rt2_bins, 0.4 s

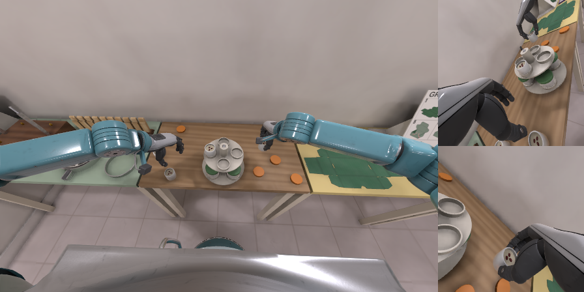R 505 -168 908, 1 0 -100, 100 1 1, 34, tips 15 22 124, 22 71 125, 4 71 125. L 418 183 922, 1 0 -100, -84 55 0, 56, tips 15 -11 124, 21 -82 125, 4 -82 125. Base. Head 2 53. Camera 136 3 1372, 60 2 -80, 4 -100 0

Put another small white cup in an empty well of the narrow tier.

0 105 188 156 128 128 128 205 128 128 128 128 128 128 128 128 128 119 153 83 128 128 123 105 128 128 128 128 128 128 128 128 128 128 128 128 128 128
